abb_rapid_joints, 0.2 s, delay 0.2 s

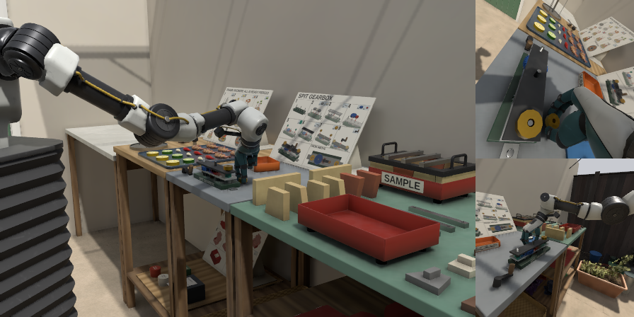R joints 44 32 50 53 -75 -55, 577 -458 17, 0 0 -100, 84 54 0, 21, tips 15 29 124, 24 63 125, 6 65 125, -10 43 56, -22 42 51. Torso joints 377. Base. Camera -785 -1014 386, 90 38 -20, 38 -92 -1
MoveAbsJ [44.0,32.2,50.5,53.0,-75.0,-55.1], vmax, fine, tool0;
g_MoveTo 20.7;
Set_thumb [14.7,28.7,124.2];
Set_index [24.1,63.3,124.8];
Set_middle [5.7,65.3,125.3];
Set_ring [-9.9,43.4,55.6];
Set_little [-21.7,41.7,51.2];
Set_torso [377.1];
Set_base [0.0,0.0,0.0];

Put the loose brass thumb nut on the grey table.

MoveAbsJ [43.9,32.1,50.6,52.7,-74.8,-55.0], vmax, fine, tool0;
g_MoveTo 22.4;
Set_thumb [14.6,26.5,124.2];
Set_index [24.1,65.3,124.8];
Set_middle [5.7,67.3,125.2];
Set_ring [-10.3,42.8,55.6];
Set_little [-21.1,41.2,51.6];
Set_base [0.0,0.1,0.0];
